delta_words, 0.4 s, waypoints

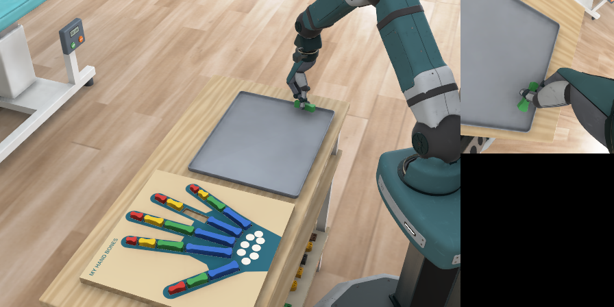R 226 966 1406, 42 80 -43, -56 60 57, 0, tips 47 46 119, 20 46 120, 5 41 64. Base. Camera 1001, 0 64 77, 100 0 0

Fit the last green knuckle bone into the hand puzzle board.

R up 14 tipaway 0t498502500i500499500m500499500 B500500500
